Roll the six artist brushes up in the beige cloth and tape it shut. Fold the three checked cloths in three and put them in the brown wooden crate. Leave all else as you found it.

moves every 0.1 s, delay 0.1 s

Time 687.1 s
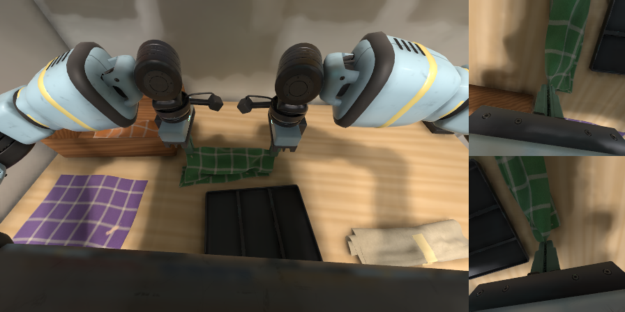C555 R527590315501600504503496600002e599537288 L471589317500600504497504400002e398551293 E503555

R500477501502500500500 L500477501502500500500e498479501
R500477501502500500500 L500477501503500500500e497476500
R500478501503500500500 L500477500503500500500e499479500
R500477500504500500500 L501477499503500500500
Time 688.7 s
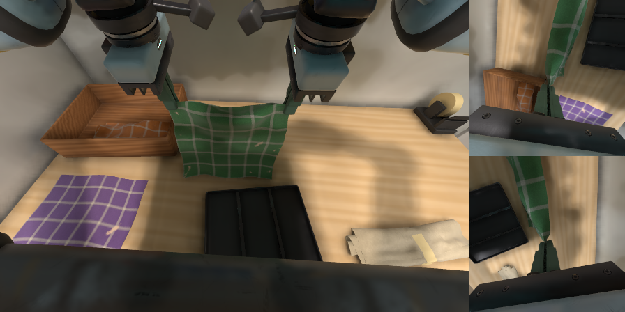C555 R527553314501598521503479598002e599517284 L471552316500598522497522403002e398521290 E503555

R500485499 L500485498502500500500e499481493
R500490499 L500490498e499487495
R499496499501500500500
R500501500
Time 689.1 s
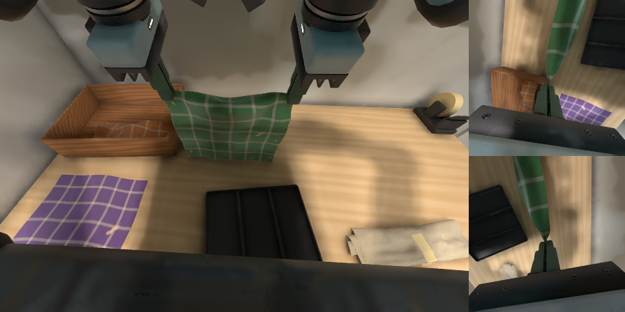C555 R527549313501597524503476597002e599515283 L471548315500597524497524403002e397515288 E503555

hold
hold
hold
hold
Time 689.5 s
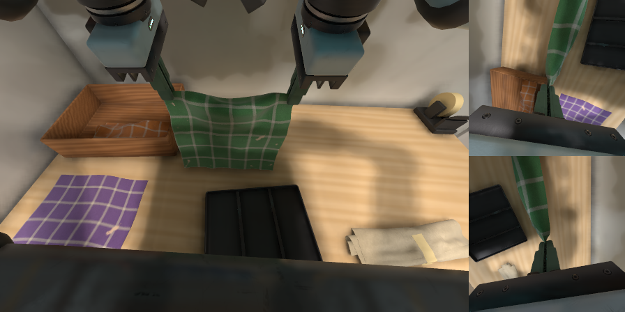C555 R527549313501597524503476597002e599515283 L471548315500597524497524403002e397515288 E503555

hold
hold
hold
hold
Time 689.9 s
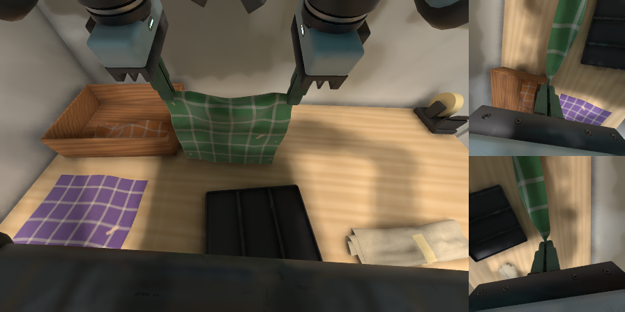C555 R527549313501597524503476597002e599515283 L471548315500597524497524403002e397515288 E503555

hold
hold
hold
hold
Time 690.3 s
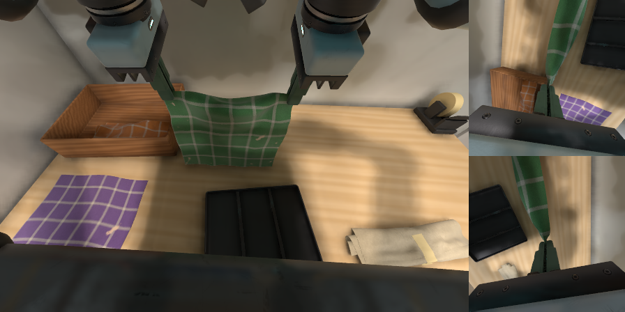C555 R527549313501597524503476597002e599515283 L471548315500597524497524403002e397515288 E503555

hold
hold
hold
hold
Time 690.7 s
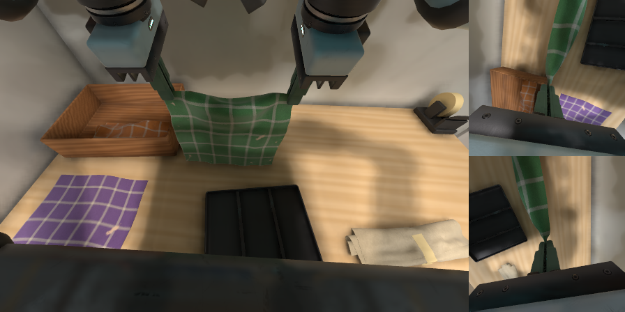C555 R527549313501597524503476597002e599515283 L471548315500597524497524403002e397515288 E503555

hold
hold
hold
hold
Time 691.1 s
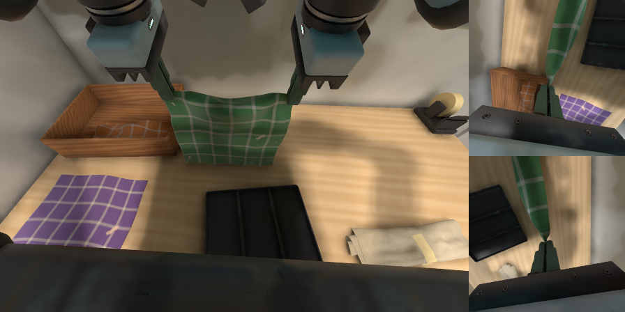C555 R527549313501597524503476597002e599515283 L471548315500597524497524403002e397515288 E503555

hold
hold
hold
hold
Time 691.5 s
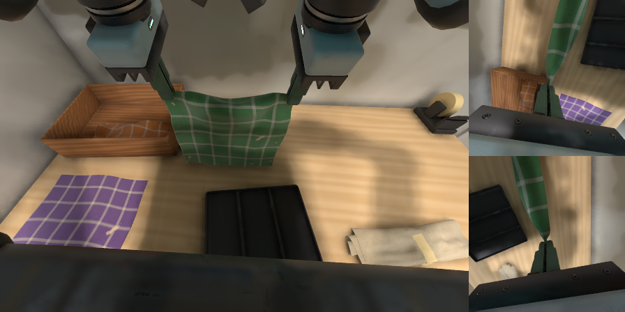C555 R527549313501597524503476597002e599515283 L471548315500597524497524403002e397515288 E503555

hold
hold
hold
hold
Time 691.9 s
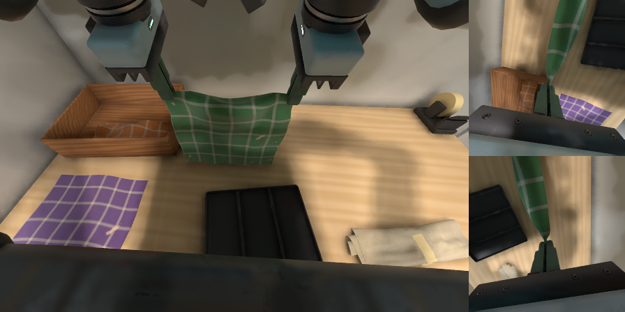C555 R527549313501597524503476597002e599515283 L471548315500597524497524403002e397515288 E503555

hold
hold
hold
hold
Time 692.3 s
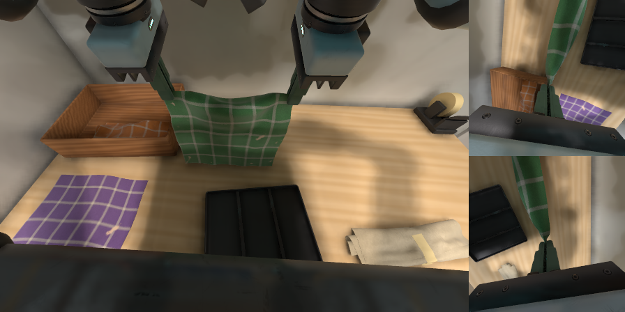C555 R527549313501597524503476597002e599515283 L471548315500597524497524403002e397515288 E503555

hold
hold
hold
hold
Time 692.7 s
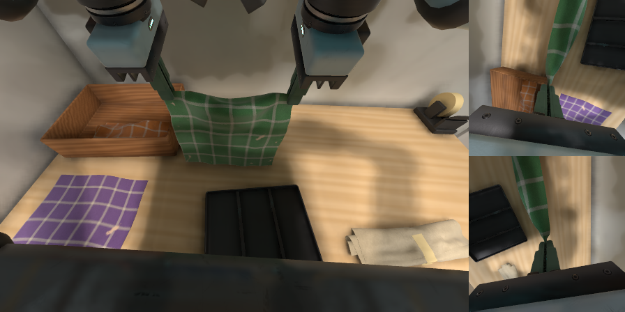C555 R527549313501597524503476597002e599515283 L471548315500597524497524403002e397515288 E503555

hold
hold
R500502498 L500502498
R501504495499500500500 L499503495
R502504494 L499504494
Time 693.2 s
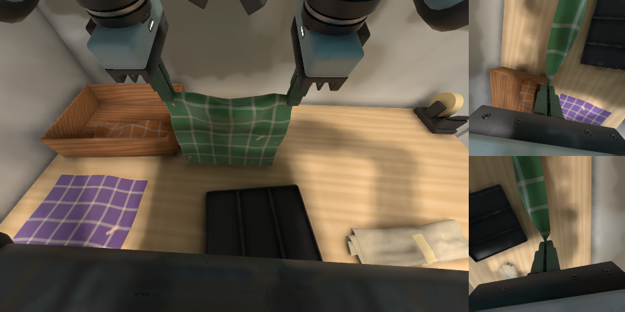C555 R527550312501597523503477597002e599515283 L471548314500597524497524403002e397516288 E503555

R502504493 L499504494
R501505493499500500500 L499505494499501499500
R501505495 L500505495
R501507501 L500507501499500500500
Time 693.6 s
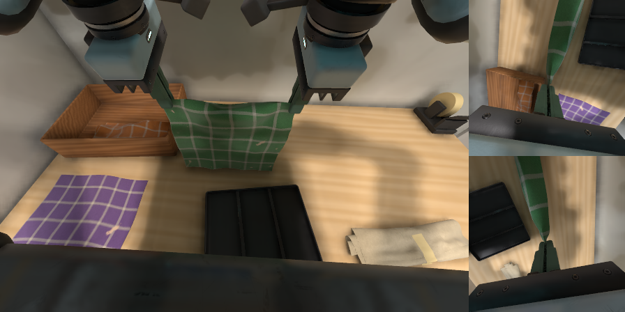C555 R528552310501598522503478597002e601516283 L470550312502597523496523403002e396517288 E503555

R501509507499500500500 L500509507
R500510511 L500510510499500500500
R500510511499500500500 L500510511499500500500
R500510512499500500500 L501510512499500500500
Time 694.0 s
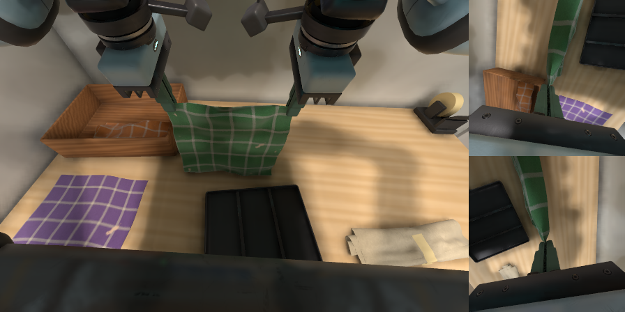C555 R528556313501598520503480598002e600519284 L470554315501598521497521402002e396519289 E503555

R500510513499500500500 L501511513499500500500
R500511513499500500500e499505502 L500512513499500500500
R500512513499499500500e499505502 L500512514499500500500
R501511514499500500500e499505502 L500512514499500500500
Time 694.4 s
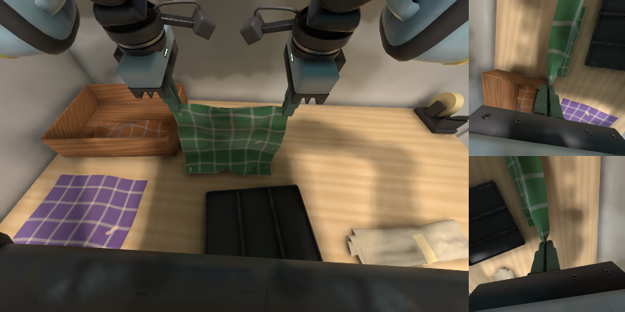C555 R528561319501598519503481598002e599521285 L471559321501598519497519402002e397523290 E503555

R501511514498500500500 L501511514499500500500
R500512513 L501512513498500500500
R500512513499500501500 L500512513
R500512513499500501500 L500512513499500500500
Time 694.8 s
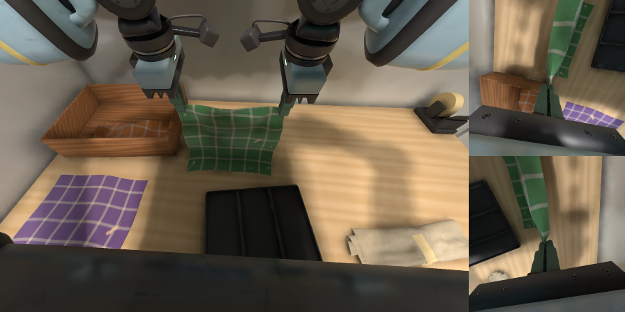C555 R528565324501599516503484599002e598523286 L471564326501599517497517402002e399525292 E503555

R500512514499500500500 L500512513499500500500
R500513514498500500500 L501512514499500500500e505502503
R501512513 L500512514499500500500
R501510511499500500500 L500511511499500500500
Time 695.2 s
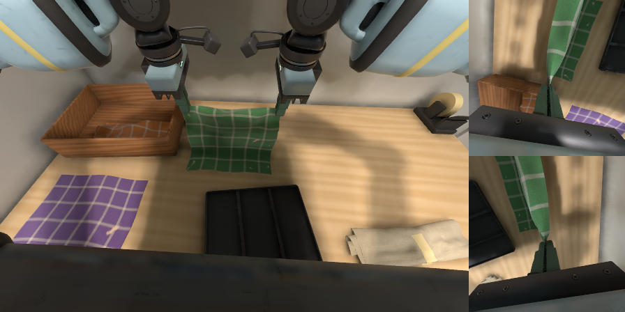C555 R529571331500599514503486599002e596528288 L471570333501599515497515401002e401528294 E503555

R500509509 L500510509
R499508509 L500508509499500500500
R500508509499500500500 L500508509
R501508509 L501508509
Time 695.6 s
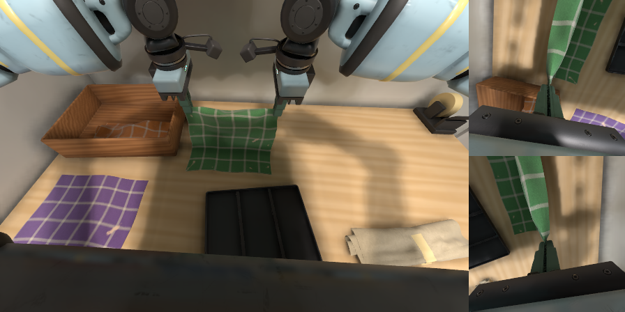C555 R529575335500599512503488599002e594530290 L471574337501599513496513401002e402530295 E503555

R501508508 L501507508
R500505505 L500504505
L500501502500500500500
L500500500
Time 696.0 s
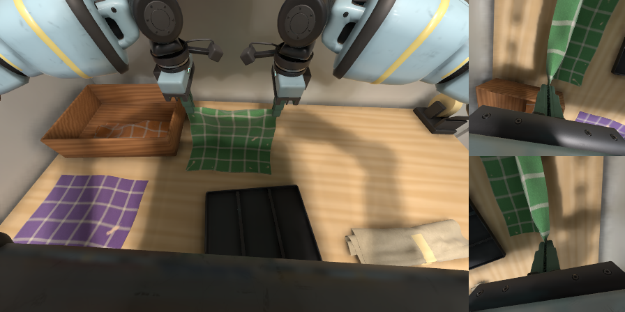C555 R529577337500599512503488599002e593531290 L472576339501599513496513401002e404531295 E503555

hold
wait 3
R500502495501501500500 L499502496
R499504489 L498505491501501501500
R499506486502502500500 L498506489502502501500
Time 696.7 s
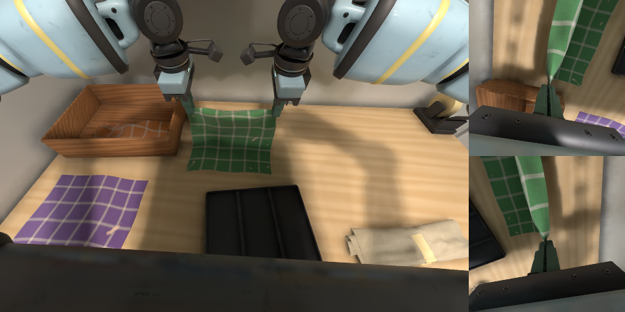C555 R529578335501599513504487599002e594532290 L471576338501599513496513401002e402532295 E503555

R499506487502502500500 L499506488502502500500
R499506486503501500500 L499507486502501500500
R498507483504500500500e509500496 L498508484504500500500
R499508482505500500500e508498496 L499508483504500500500
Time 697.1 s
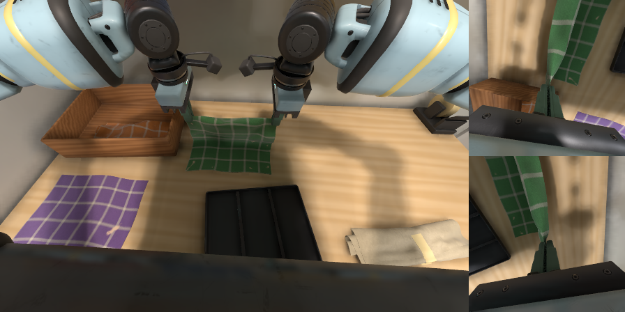C555 R528580329501599517505483598002e598532288 L471579332501599517494517402002e399533293 E503555

R499507482505500500500 L499507482504500500500
R499508483504500500500 L499508482504500499500e492500495
R500509483504500500500 L499509483505500499500
R499510483504500500500 L499509483505500500500
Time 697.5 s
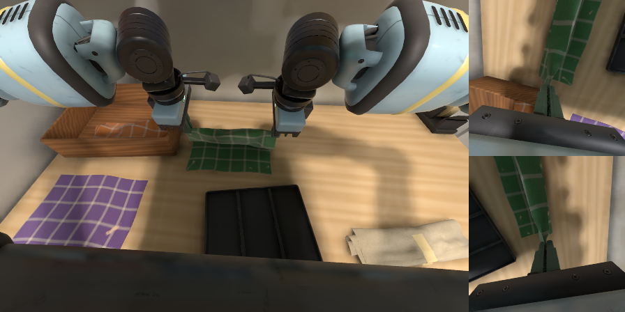C555 R528584322501597524505476597002e601533287 L470582325501597524494524403002e394534291 E503555

R499510483504500499500 L499510482504500500500
R499510484504500499500 L499510484504500500500
R499511485504500500500 L499511485504500500500
R500511486504500500500 L499511485503500500500
